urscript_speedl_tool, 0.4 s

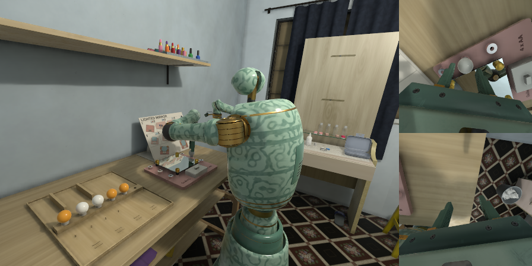R 138 356 1332, 0 100 1, 25 -1 97, 62. L -30 408 1137, 0 100 -1, 23 -1 -97, 48. Base. Camera 500, 1 26 97, 100 -5 0

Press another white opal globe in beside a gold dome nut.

speedl(in_tool([0.000, 0.000, 0.000, 0.00, 0.00, 0.00]), a=5) # right
rq_move(112) # right
speedl(in_tool([-0.107, 0.103, -0.029, 0.00, 0.02, -0.18]), a=5) # left
rq_move(144) # left
set_base([0.000, 0.000, 0.000])
